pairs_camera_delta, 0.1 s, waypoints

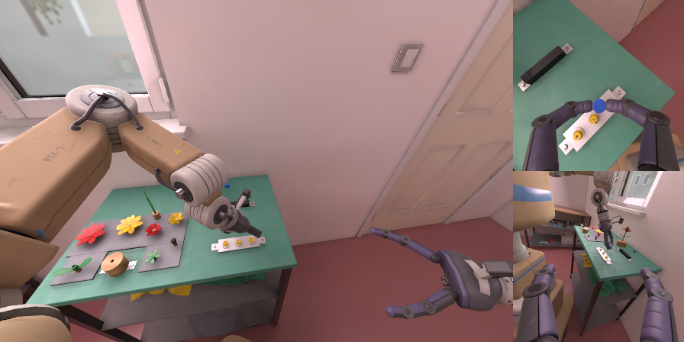R 261 193 347, -94 1 35, 23 -73 65, 126, tips 0 -74 146, 0 74 147. L -30 176 541, 28 44 85, 83 33 -45, 14, tips 0 17 130, 0 -14 130. Base. Camera 530, 0 -80 -60

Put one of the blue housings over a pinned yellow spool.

R: position x=+1 y=+0 z=+0 rotation rx=+0.0 ry=+0.1 rz=+0.0 | L: position x=+2 y=+17 z=-11 rotation rx=-0.5 ry=+0.7 rz=+0.9 grip=-14 thumb thumb_x=+0 thumb_y=-2 thumb_z=-1 index index_x=+0 index_y=+4 index_z=-2 | base forward=+0 left=+0 turn_left=-0.1
